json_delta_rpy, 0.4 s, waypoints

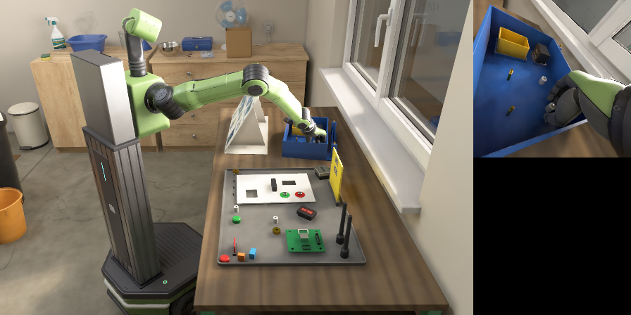R 570 -487 24, 5 -1 -100, 100 -4 5, 28, tips 15 25 124, 24 69 125, 7 69 125, -10 40 66. Base. Camera -673 -1330 825, 59 64 -49, 72 -69 -2

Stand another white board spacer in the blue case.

{"arm": {"position": {"x": -0.6, "y": 0.3, "z": 13.5}, "thumb": {"thumb_x": -0.2, "thumb_y": -0.2, "thumb_z": 0.0}, "middle": {"middle_x": 0.0, "middle_y": 0.1, "middle_z": 0.0}, "ring": {"ring_x": -0.1, "ring_y": 0.0, "ring_z": -0.5}}}
